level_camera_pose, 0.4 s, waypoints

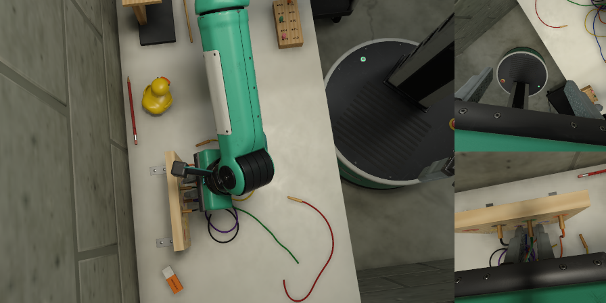R -83 840 70, -53 85 -7, -12 0 99, 17. L 313 540 25, 0 100 0, -79 0 62, 110. Camera 964, -1 99 17, 100 1 0
R479710267447585493488500599017 L578635256500600500421500562110

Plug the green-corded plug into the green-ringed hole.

R480710268448585493488500599000
